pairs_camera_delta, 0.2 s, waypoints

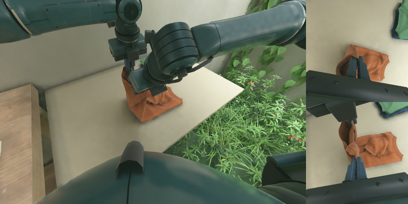R -31 -45 380, -31 17 93, 86 -38 35, 3. L -90 -130 455, -12 48 87, 86 -38 33, 5. Base. Head -8 48. Camera 428, 0 -67 -74

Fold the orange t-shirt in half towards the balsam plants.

R: position x=-16 y=+1 z=-1 rotation rx=+0.0 ry=-1.7 rz=-1.9 grip=-3 | L: position x=-21 y=+3 z=-3 rotation rx=+0.0 ry=-1.7 rz=-1.9 grip=-5 | base forward=+0 left=+0 turn_left=-2.0 | head pan=-0.2 tilt=+0.0
